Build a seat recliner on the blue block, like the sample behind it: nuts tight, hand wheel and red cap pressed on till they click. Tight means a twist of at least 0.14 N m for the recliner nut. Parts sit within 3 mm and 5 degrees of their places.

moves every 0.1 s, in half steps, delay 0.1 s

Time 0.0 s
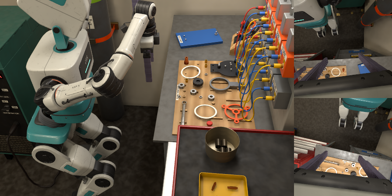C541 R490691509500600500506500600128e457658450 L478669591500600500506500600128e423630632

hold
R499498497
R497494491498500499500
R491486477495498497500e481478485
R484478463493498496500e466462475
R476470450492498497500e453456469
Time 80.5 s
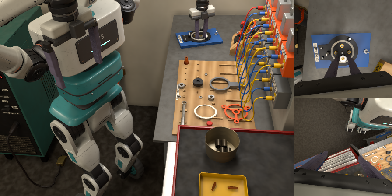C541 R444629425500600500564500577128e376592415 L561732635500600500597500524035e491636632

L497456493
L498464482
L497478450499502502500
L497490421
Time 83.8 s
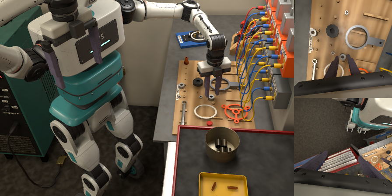C541 R444629425500600500564500577128e376592415 L556730509500600500598500521035e538664582

L498524499
L500520500
L500510500
hold
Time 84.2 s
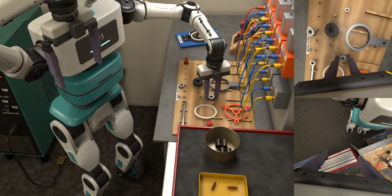C541 R444629425500600500564500577128e376592415 L556735509500600500598500521035e537666582

hold
L500500500500500500480
hold
hold
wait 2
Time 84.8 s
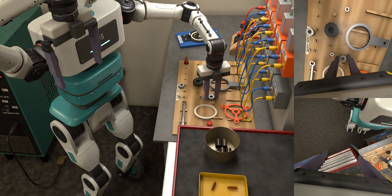C541 R444629425500600500564500577128e376592415 L556735509500600500598500521035e537666582

hold
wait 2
L501474506500502500500
L501448517
L502440544500504500500
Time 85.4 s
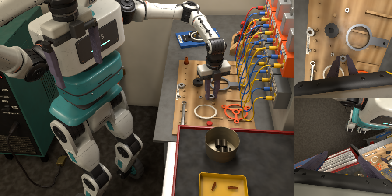C541 R444629425500600500564500577128e376592415 L556733510500600500598500521026e537665583

L502448573
L504462592501504503500
L504478599
L505492602502502501500
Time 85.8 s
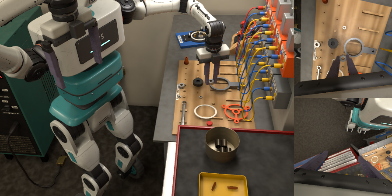C541 R444629425500600500564500577128e376592415 L557721524500600499598500518026e533659596

L503498603
L502498602500502500500
L503500603500504500500
L503500603
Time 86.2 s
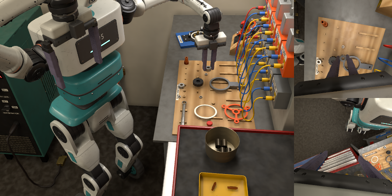C541 R444629425500600500564500577128e376592415 L557720550500600499599500516026e518648617

L503500603502502501500e440464551
L503500603
L505500602500502500500
L502500602500504500500
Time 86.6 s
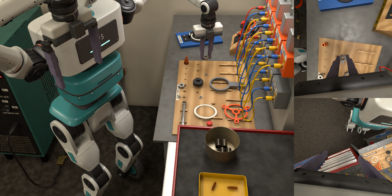C541 R444629425500600500564500577128e376592415 L557720570500600500599500515026e507642625

L503500603501504498500
L503500603
L503500603502502501500
L503500603502504501500
